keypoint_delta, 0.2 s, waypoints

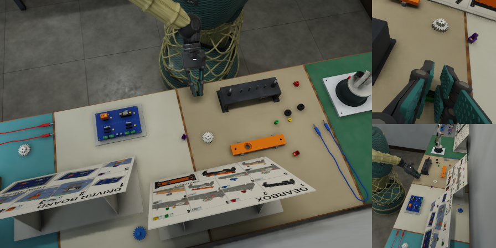R 49 881 466, 14 62 -77, -98 0 -17, 12. Base. Camera 924, 1 94 35, 100 -1 0

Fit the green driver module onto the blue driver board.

R495479497487500499511500503
